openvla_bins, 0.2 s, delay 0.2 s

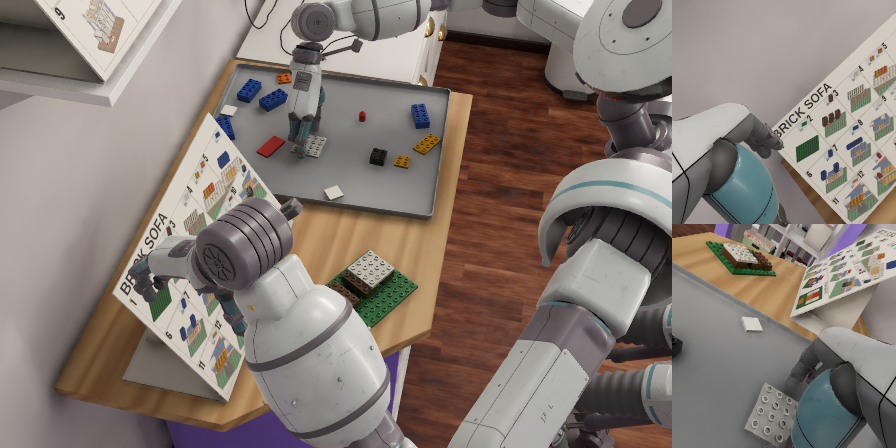R -62 -189 1712, 0 67 74, -30 71 -64, 46, tips 22 12 152, 22 103 153, 9 54 93. L -193 112 1076, 0 66 75, 87 37 -32, 119, tips 21 14 152, 30 -130 154, 6 -130 154. Base. Camera 1183, 1 -66 -75

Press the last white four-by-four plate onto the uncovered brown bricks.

128 130 130 128 128 128 80 128 129 126 128 126 124 128 128 128 128 128 128 128 128 128 255 128 128 128 128 128 128 128 128 128 128 128 128
